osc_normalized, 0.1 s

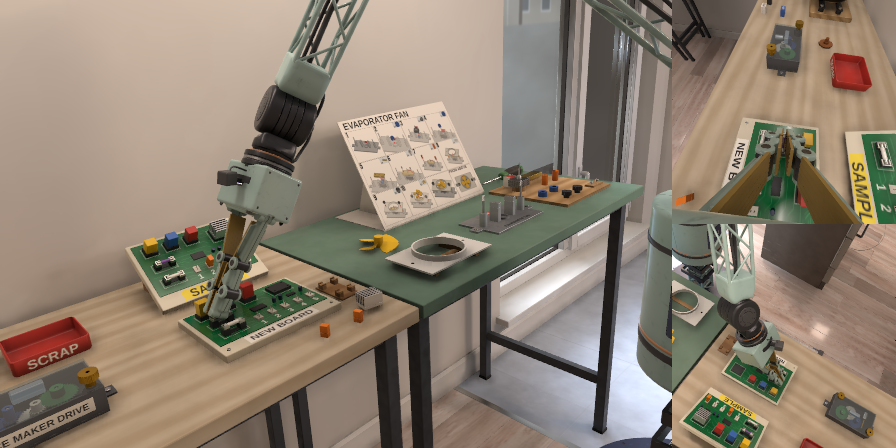R 773 -538 54, 53 0 -85, 0 -100 0, 5. Base. Camera 1129 230 446, -60 -74 -31, -75 65 -8

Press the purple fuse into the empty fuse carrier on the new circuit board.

[0.000, 0.000, -0.003, 0.000, 0.000, 0.000, 0.78, 0.000, 0.000, 0.000]
